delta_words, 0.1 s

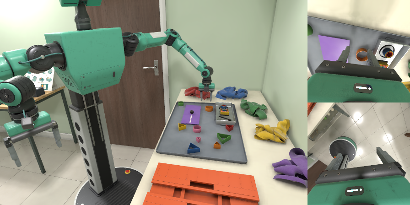R -390 359 499, 0 100 0, -69 0 -73, 110. L 353 569 1326, 0 100 -1, 96 -1 -27, 55. Base. Camera 640, -3 39 92, 100 7 0

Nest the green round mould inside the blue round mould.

R right 0 tipaway 0 L left 50 down 1 away 20 tipaway 0 B500500500
